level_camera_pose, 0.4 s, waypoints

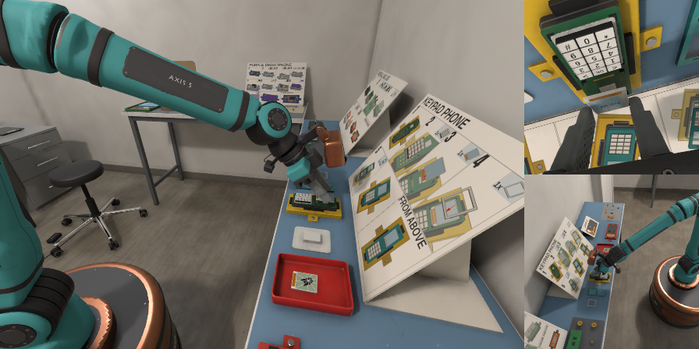R 152 327 498, 64 76 -8, 22 -8 97, 35. Camera 380, -1 48 88, 100 2 0
R538582374564576492522492597035

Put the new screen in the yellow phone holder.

R538582375564576492522491597030
